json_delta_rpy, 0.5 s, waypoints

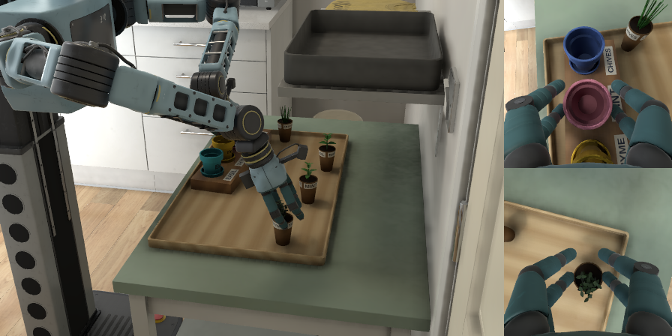R 599 -198 79, 41 11 -91, 26 -97 0, 26, tips 19 -22 130, 19 20 130, -19 27 131, -19 -27 131. L 386 197 77, 11 62 -78, 98 -18 0, 58, tips 19 37 131, 19 -37 131, -19 -37 131, -19 37 131. Base. Camera 768 -1251 712, -20 87 -45, 98 22 -2

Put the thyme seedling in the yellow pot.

{"right": {"position": {"x": -9.1, "y": 13.3, "z": 52.4}, "grip": 0.23, "thumb": {"thumb_x": 0.0, "thumb_y": 0.3, "thumb_z": -0.1}, "index": {"index_x": 0.0, "index_y": -0.5, "index_z": -0.2}, "middle": {"middle_x": 0.0, "middle_y": -6.9, "middle_z": -1.5}, "ring": {"ring_x": 0.0, "ring_y": 6.8, "ring_z": -1.5}}, "left": {"position": {"x": 25.5, "y": 26.7, "z": 74.3}, "rotation": {"roll": -2.2, "pitch": 0.6, "yaw": -1.4}, "grip": 0.53, "thumb": {"thumb_x": 0.0, "thumb_y": 0.4, "thumb_z": 0.1}, "index": {"index_x": 0.0, "index_y": -0.9, "index_z": 0.2}, "middle": {"middle_x": 0.0, "middle_y": -0.8, "middle_z": 0.1}, "ring": {"ring_x": 0.0, "ring_y": 1.4, "ring_z": 0.1}}, "base": {"forward": 0.0, "left": 0.2, "turn_left": 0.0}}
